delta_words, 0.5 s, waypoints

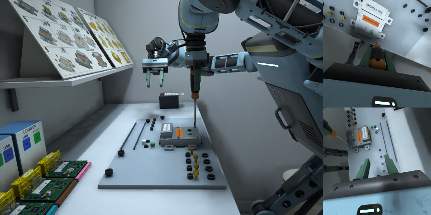R -34 124 963, -5 75 -66, -100 -1 7, 42. L 114 116 799, -1 100 1, -12 -1 99, 33. Base. Camera 308, -1 23 97, 100 4 0

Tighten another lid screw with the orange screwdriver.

R right 0 L left 1 down 6 ccw 16 close 32 B500500500
